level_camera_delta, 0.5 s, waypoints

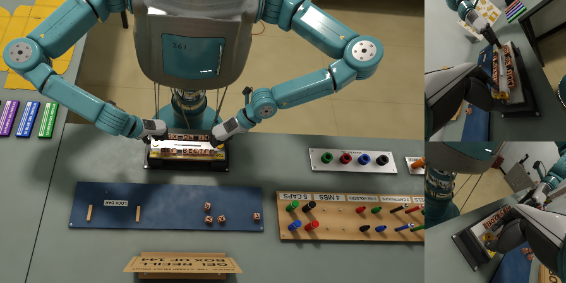R -97 917 470, 0 100 0, 95 0 31, 16, tips 15 25 124, 15 68 125, 6 44 73. L 118 914 470, 1 100 1, 91 -1 42, 16, tips 15 -25 125, 15 -68 126, 7 -44 74. Base. Camera 1017, 9 89 46, 100 -10 0

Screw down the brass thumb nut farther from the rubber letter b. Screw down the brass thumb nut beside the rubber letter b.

R500505500499392500501t500499500i500500500m500500501 L501507499499390500499t500500500i500500500m500500500
